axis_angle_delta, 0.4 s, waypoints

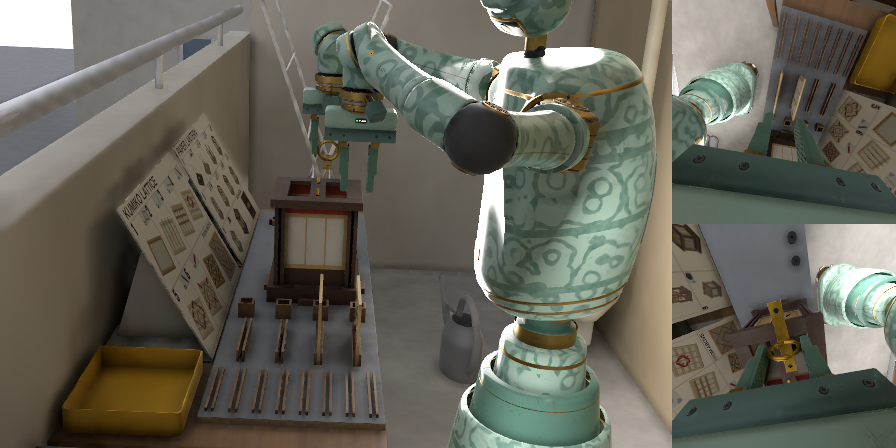R 464 -102 1051, 1 1 -100, -100 -4 -1, 45. L 401 271 1080, 1 -1 -100, 100 4 1, 30. Base. Camera 397 1537 1415, 3 -95 -31, -100 -4 4

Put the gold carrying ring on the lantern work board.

right position: -2.7 -13.8 -2.8; rotation: -0.86 0.51 -0.04 0.6; gripper: 3.7
left position: 0.0 0.0 0.0
base: 0.0 0.0 0.0
